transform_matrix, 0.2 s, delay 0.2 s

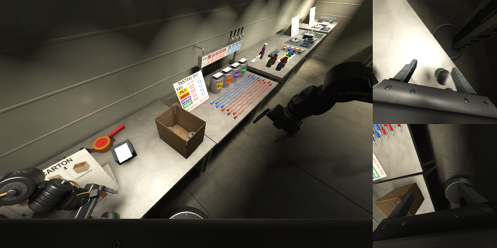R 475 -369 333, 18 16 -97, -71 -66 -24, 110. L 202 328 163, -2 -42 -91, -100 9 -2, 85. Base. Head 0 50. Camera 127 0 789, 64 0 -77, 0 -100 0
right matrix: 0.678 -0.713 0.176 0.475 -0.735 -0.658 0.164 -0.369 -0.001 -0.240 -0.971 0.333; gripper: 0.110
left matrix: -0.095 -0.995 -0.019 0.202 -0.901 0.094 -0.424 0.328 0.424 -0.023 -0.906 0.163; gripper: 0.085
base: 0.000 0.000 0.000
head: 0.001 0.873

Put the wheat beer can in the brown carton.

right matrix: 0.678 -0.713 0.176 0.475 -0.735 -0.658 0.163 -0.369 0.000 -0.240 -0.971 0.332
left matrix: -0.139 -0.990 -0.036 0.159 -0.959 0.143 -0.246 0.357 0.249 0.001 -0.969 0.125
head: -0.001 0.873
